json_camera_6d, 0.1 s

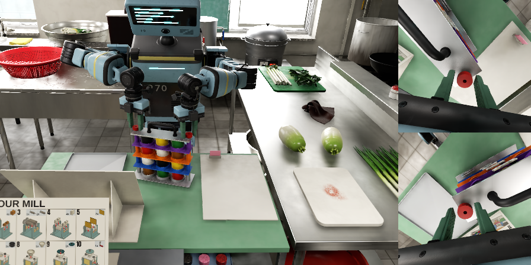R -259 -27 1395, -2 88 48, 88 24 -41, 38. L -41 6 1353, -3 88 47, 88 -20 43, 38. Base. Camera 1733, 3 -88 -47
{"right": {"position": [-0.259, -0.027, 1.395], "rotation": [0.472, -0.414, 0.779, 0.882, 0.241, -0.406], "gripper": 0.038}, "left": {"position": [-0.041, 0.006, 1.353], "rotation": [-0.473, -0.432, 0.768, 0.880, -0.197, 0.431], "gripper": 0.038}, "base": [0.000, 0.000, 0.000]}

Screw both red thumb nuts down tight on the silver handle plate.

{"right": {"position": [-0.259, -0.027, 1.395], "rotation": [0.471, -0.413, 0.779, 0.882, 0.240, -0.406], "gripper": 0.038}, "left": {"position": [-0.041, 0.006, 1.352], "rotation": [-0.476, -0.431, 0.767, 0.879, -0.201, 0.432], "gripper": 0.038}, "base": [0.000, 0.000, 0.000]}
